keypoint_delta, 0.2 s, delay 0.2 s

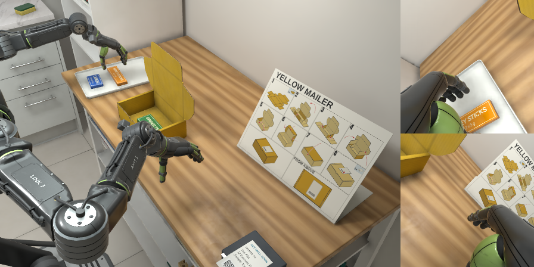R -67 779 771, 10 100 0, 70 -6 71, 96, tips 15 -13 123, 21 106 124, 4 106 126, -13 107 122, -28 103 103. L -364 799 1397, 0 100 0, -87 0 -49, 71, tips 15 -5 125, 21 -91 126, 4 -90 125, -13 -91 121, -27 -92 108. Base. Camera 1761, 0 65 76, 100 0 0

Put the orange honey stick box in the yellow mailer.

R500500500t500499500i500500500m500500500r500500500l500501500 L485516551502499503496499495t500501500i500502500m500502500r500500500l500500500 B500500500
